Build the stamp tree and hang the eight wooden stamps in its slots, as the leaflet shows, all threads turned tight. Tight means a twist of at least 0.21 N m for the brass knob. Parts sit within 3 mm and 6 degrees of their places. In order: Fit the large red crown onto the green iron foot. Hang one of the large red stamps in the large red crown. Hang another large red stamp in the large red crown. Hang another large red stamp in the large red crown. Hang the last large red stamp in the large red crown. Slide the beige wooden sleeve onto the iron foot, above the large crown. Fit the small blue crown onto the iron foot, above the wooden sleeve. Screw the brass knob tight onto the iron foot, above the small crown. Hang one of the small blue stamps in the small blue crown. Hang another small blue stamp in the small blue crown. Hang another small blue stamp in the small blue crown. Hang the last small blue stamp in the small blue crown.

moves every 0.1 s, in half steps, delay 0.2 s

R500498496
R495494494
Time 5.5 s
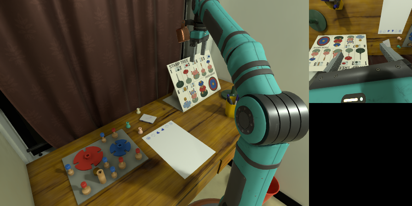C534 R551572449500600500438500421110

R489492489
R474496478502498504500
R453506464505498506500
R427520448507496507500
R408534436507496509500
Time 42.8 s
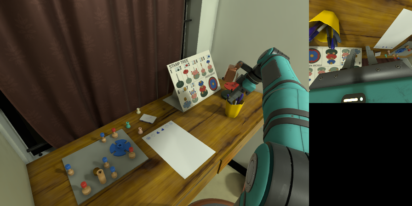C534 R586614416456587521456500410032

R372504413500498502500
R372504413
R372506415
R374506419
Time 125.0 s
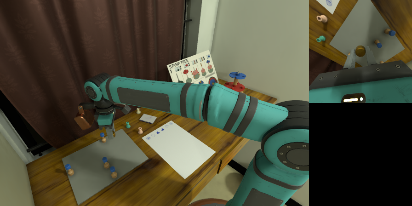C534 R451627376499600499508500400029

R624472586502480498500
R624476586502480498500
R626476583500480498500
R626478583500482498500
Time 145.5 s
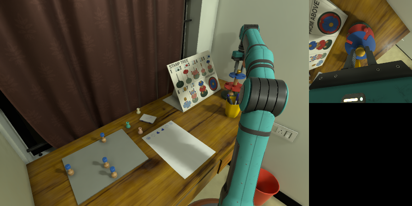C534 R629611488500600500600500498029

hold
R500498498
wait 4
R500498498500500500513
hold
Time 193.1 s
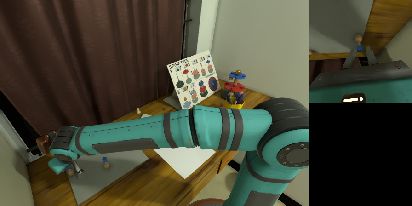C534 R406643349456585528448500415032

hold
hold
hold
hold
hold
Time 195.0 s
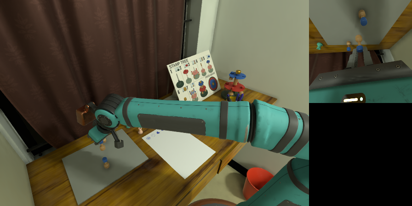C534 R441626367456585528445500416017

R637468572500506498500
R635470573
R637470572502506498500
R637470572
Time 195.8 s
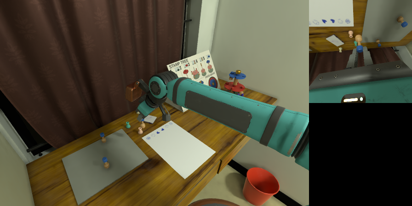C534 R483616390457585530442500419017

R637474574500506498500
R637476574
R637476574502506498500
R637476574
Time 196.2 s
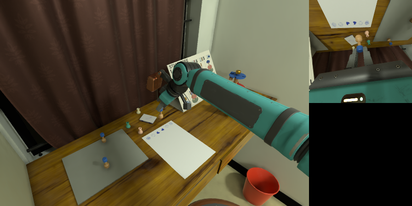C534 R504612401458585531440499420017

R637478574502506498500
R639480574
R639480576500504498500
R639482576500504498500
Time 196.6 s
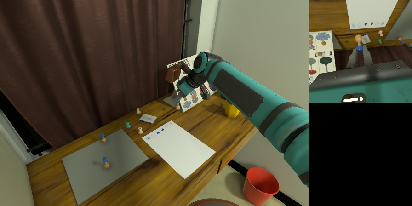C534 R525609412459585533438500422017

R639482576500506498500
R639486576
R641486576500506498500
R641488574
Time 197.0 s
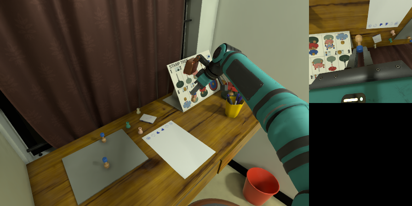C534 R546606424460585533436500423017

R641490574500504500500
R641492574500504500500
R639496574500506500500
R639498576500506498500
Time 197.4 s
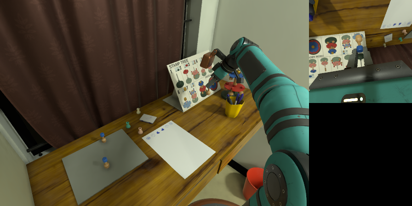C534 R568604435461585534434500424017

R639500574500506498500
R639504574
R639506574500504500500
R637510574500504500500
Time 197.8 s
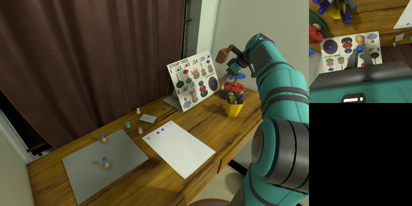C534 R589603447462585535432500426017

R635514573500506500500
R635518573
R633522575502506500500
R629524575
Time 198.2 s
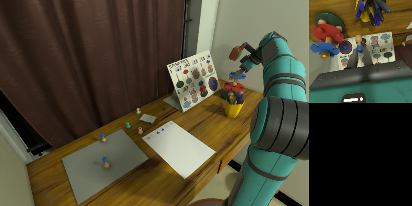C534 R614605460462585536431500428017

R615526572502504500500
R594528568
R563524555
R534518541500502500500
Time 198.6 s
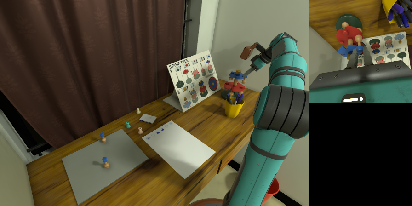C534 R631609471463585537429500429017

R514510525
hold
hold
hold
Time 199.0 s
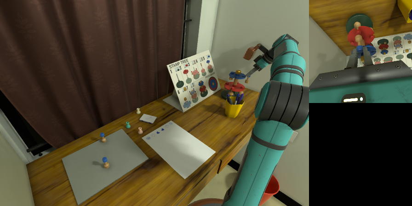C534 R639612479463585537429500430017

hold
hold
hold
R497498494
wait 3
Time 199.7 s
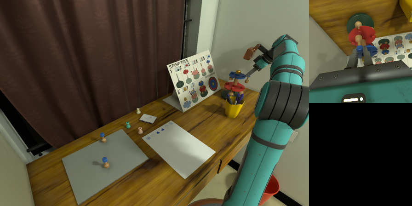C534 R640613480463585537428500430017

R500498496
hold
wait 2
R496496500502500500500
R490496505
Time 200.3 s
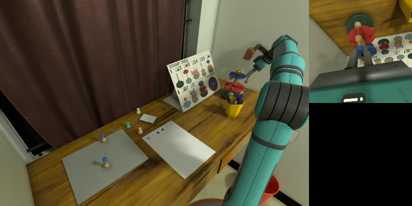C534 R639613479463585537428500430017

R483496512504500500500
R481498514
R479498516
R479500514
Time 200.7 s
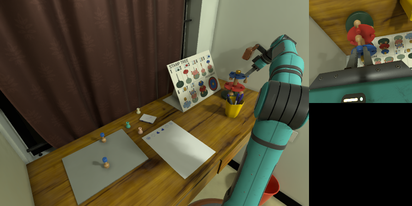C534 R637613481463585538428501430017

R483502512
R487504507
hold
hold
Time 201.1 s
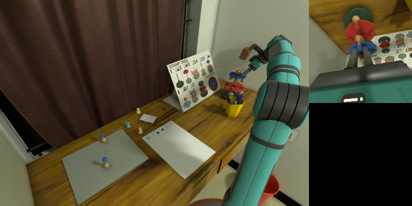C534 R634613483464585539428501430017

R500498498
hold
hold
R500498498500500500515
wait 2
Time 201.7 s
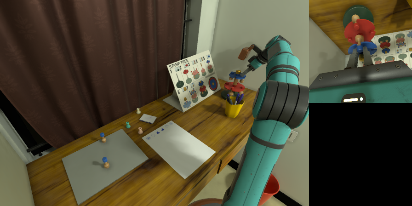C534 R634614484463585539428501430018

hold
R502490496
R503478492
R499466484500502500500
R487458471
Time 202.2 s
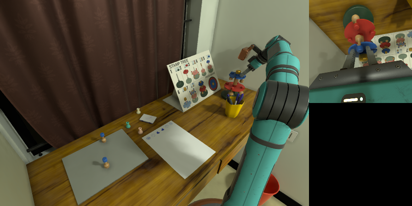C534 R634614484463585539428501430032

R462456455500504500500
R434456435500506500500
R407462424500508500500
R390470415500508500500
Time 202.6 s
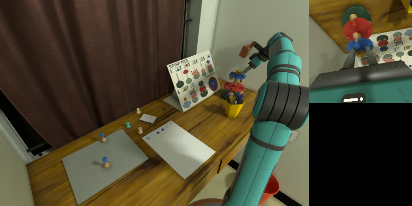C534 R632609481464585539428501431032

R380482416500508500500
R376488416500508502500
R372494419500508502500
R371498423500508502500
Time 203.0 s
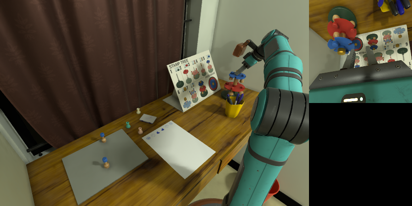C534 R616604469466585540425501434032

R369502425500506500500
R367504427500506500500
R367506429500506500500
R366508431
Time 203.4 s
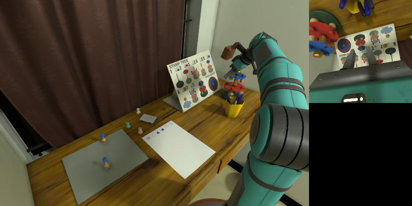C534 R596604457467585542422501438032

R366510433500504502500
R364512434500504502500
R364514434500506502500
R364514436
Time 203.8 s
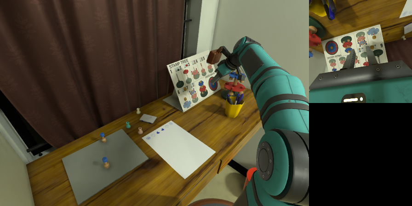C534 R574605447469585543420501440032

R364516438500504502500
R364516438500504502500
R364518440
R362518440500504502500
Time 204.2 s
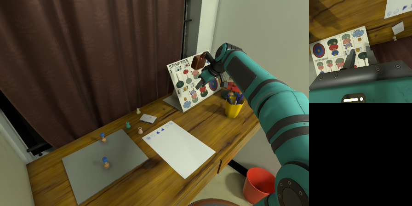C534 R553608437470585544418501442032

R362518442
R362518442500504500500
R362520442
R362520442500504502500
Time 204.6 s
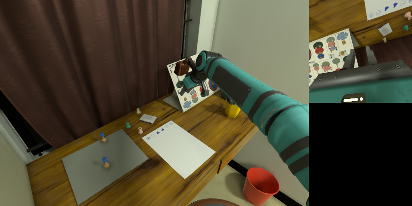C534 R528612427471585545417501444032

R360520442
R361520444500502502500
R361522444500502502500
R361522444
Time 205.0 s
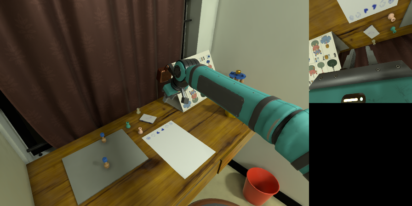C534 R509615420472585545416501446032

R361522444498502502500
R361522444498504502500
R361524444
R361524444
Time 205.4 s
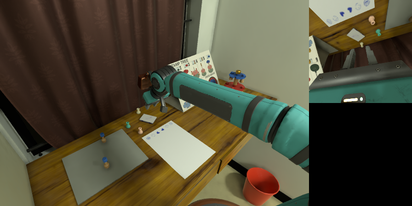C534 R485619410473585546415501448032

R361526446500502500500
R359528446500502500500
R359530448500504500500
R361532448
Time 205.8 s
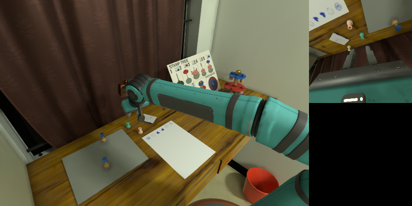C534 R466623403473585546414501449032

R369538451498502502500
R380542456498502502500
R405546468
R434544482
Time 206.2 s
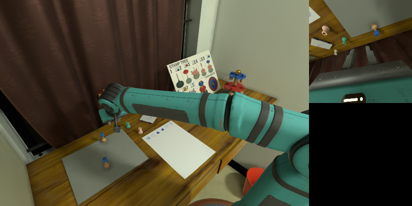C534 R444628395475585547413501451032

R463532491
hold
hold
hold
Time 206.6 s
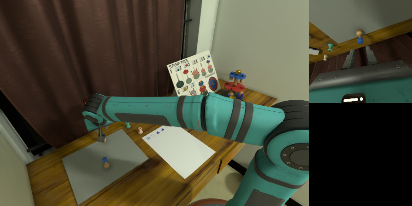C534 R431635392475585546412500452032

R502500500
hold
hold
hold
hold
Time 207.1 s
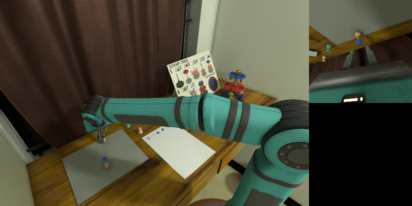C534 R430636391474585546413500451032

R504498502
hold
hold
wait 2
R500506502
